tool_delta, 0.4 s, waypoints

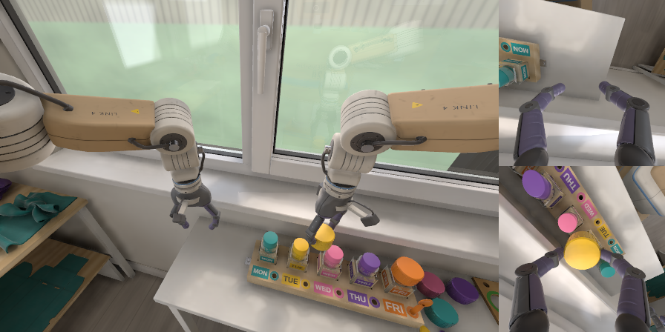R 182 437 294, 1 100 -1, -82 0 -57, 53, tips 0 -35 146, 0 35 146. L -138 463 335, 0 100 0, -100 0 4, 54, tips 0 35 146, 0 -35 147. Base. Camera 645, 0 61 79, 100 0 0

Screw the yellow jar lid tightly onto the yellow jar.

R467524531500498498485t500503499i500495499 L500500500500500500499t500500500i500499500 B500500500
